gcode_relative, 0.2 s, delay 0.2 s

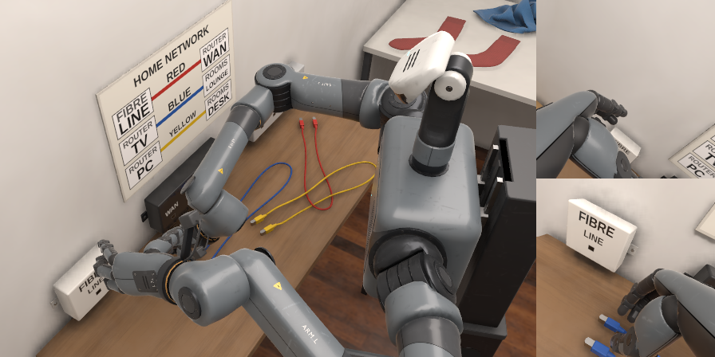R 527 84 55, 6 24 -97, 96 -29 -1, 25, tips 17 26 124, 25 67 124, 6 68 124, -13 40 67. L 492 246 367, 28 -82 -49, -91 -39 13, 96, tips 17 13 122, 29 -106 123, 6 -107 125, -18 -107 121. Base. Camera 188 758 1077, 14 -69 -71, -98 -19 0

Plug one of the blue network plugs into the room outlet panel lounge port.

T1 G91 G1 X3.6 Y0.4 Z-12.1 A-0.4 B-0.1 C-0.4 S24.5
